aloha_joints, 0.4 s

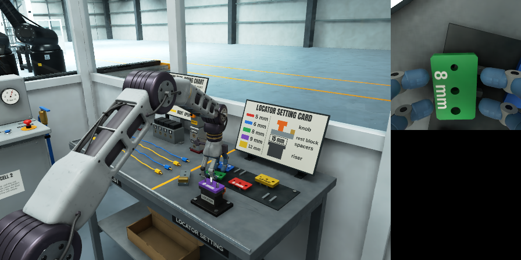R joints -14 53 67 0 60 0, 974 175 16, 0 0 -100, 97 25 0, 50, tips 19 -34 133, 18 32 132, -18 32 132, -18 -33 133. Torso joints 398. Base. Camera 195 -536 588, 65 68 -34, 71 -70 -3
[-0.250, 0.928, 1.163, -0.004, 1.051, -0.002, 0.40, 0.019, -0.034, 0.133, 0.018, 0.032, 0.132, -0.018, 0.032, 0.132, -0.018, -0.033, 0.133, 0.398, 0.000, 0.000, 0.000]

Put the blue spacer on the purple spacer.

[-0.251, 0.919, 1.154, -0.004, 1.069, -0.028, 0.42, 0.019, -0.035, 0.133, 0.018, 0.034, 0.134, -0.018, 0.034, 0.134, -0.018, -0.034, 0.134, 0.398, 0.000, 0.000, 0.000]
